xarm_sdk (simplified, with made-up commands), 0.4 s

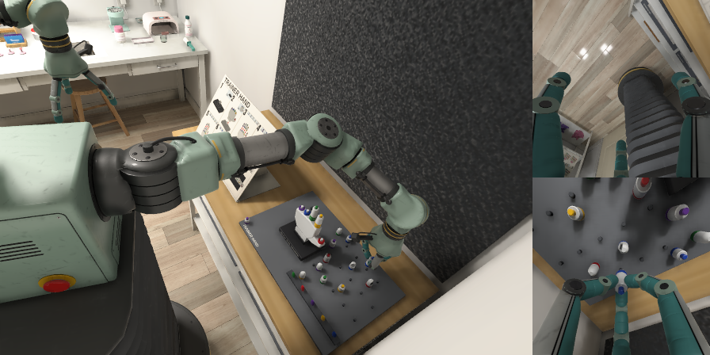R -26 -769 73, 0 0 -100, 72 -69 0, 11, tips 0 -13 144, 11 7 144, -12 7 144. L 481 -14 337, 0 0 -100, 0 -100 0, 142, tips 0 82 147, 71 -41 147, -71 -41 147. Base. Camera -326 -276 820, 65 -26 -71, -27 -96 11
right.set_servo_cartesian([-25.6, -769.3, 72.5, 179.9, 0.1, 46.2])
right.set_gripper_position(63)
right.move_thumb(0.0, -13.1, 144.1)
right.move_index(11.2, 6.7, 144.0)
right.move_middle(-11.6, 7.2, 144.2)
left.set_servo_cartesian([481.4, -13.9, 336.8, -179.9, 0.1, 0.0])
left.set_gripper_position(850)
left.move_thumb(0.0, 82.0, 146.6)
left.move_index(71.1, -41.0, 146.5)
left.move_middle(-71.1, -41.0, 146.5)
base.move(0.0, 0.0, 0.0)

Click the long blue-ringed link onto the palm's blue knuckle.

right.set_servo_cartesian([19.6, -722.6, 161.5, 179.8, 0.1, 46.2])
right.set_gripper_position(169)
right.move_thumb(0.0, 14.3, 124.5)
right.move_index(-22.3, -12.7, 112.3)
right.move_middle(22.5, -13.6, 112.2)
left.set_servo_cartesian([482.2, -13.2, 336.4, -180.0, 0.0, 0.0])
